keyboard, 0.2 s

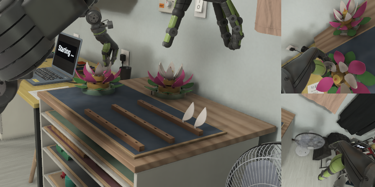R 111 106 680, 0 100 -1, 99 0 17, 96, tips 15 -12 123, 21 106 124, 4 106 125, -13 107 122, -28 104 102. L -134 370 1625, -15 98 -16, -75 -21 -63, 0, tips 15 -40 124, 24 -53 125, 7 -52 125, -10 -43 56, -22 -42 51. Base. Camera 493, 1 29 96, 100 -4 0

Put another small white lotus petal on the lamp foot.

-
